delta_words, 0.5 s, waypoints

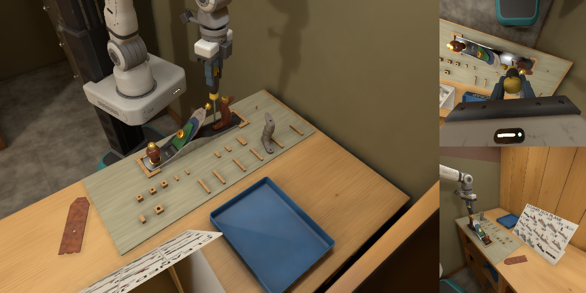R -11 478 672, 0 100 0, 52 0 86, 31. Camera 1510, 1 75 66, 100 -1 0

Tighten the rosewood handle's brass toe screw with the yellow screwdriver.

R right 3 down 3 near 2 ccw 8 close 9
